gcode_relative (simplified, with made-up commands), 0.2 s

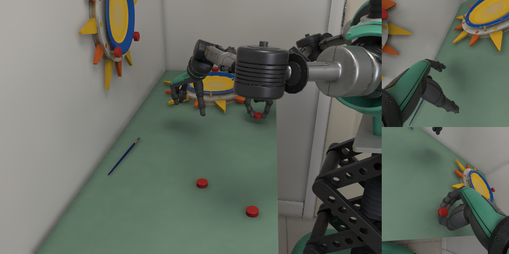R 384 -9 37, 0 0 -100, 100 -6 0, 21, tips 15 27 124, 24 63 125, 6 65 125, -9 40 59, -21 39 53. L 543 161 104, -1 0 -100, -91 41 1, 96, tips 15 12 123, 24 -106 124, 6 -106 125, -9 -40 66, -21 -39 60. Base. Camera 18 1131 603, 42 -78 -46, -89 -46 -3

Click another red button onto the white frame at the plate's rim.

T1 G91 G1 X11.0 Y-4.1 Z26.4 A0.0 B0.0 C0.0 S6.8
T1 M100 (little) -0.2 0.5 -0.9
